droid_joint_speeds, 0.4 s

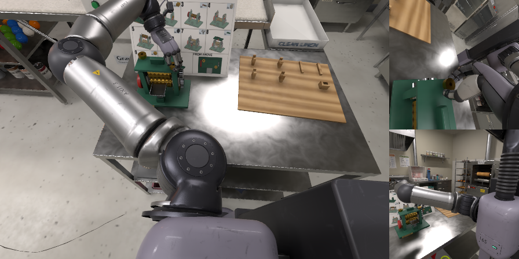R joints 104 30 -92 76 44 -106 117, 162 -549 164, 0 0 -100, -68 73 0, 24, tips 11 20 104, 20 56 106, 5 56 105, -9 35 49. Torso joints 716. Base. Head -86 60. Camera 56 -68 572, 4 -50 -87, -100 -7 0

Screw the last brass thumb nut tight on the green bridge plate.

[0.00, -0.01, 0.00, 0.01, 0.00, 0.00, 0.00, 0.57, 0.000, -0.018, 0.000, 0.000, 0.020, 0.000, 0.000, 0.019, 0.000, 0.000, 0.000, 0.003, 0.000, 0.000, 0.000, 0.000, 0.00, 0.00]
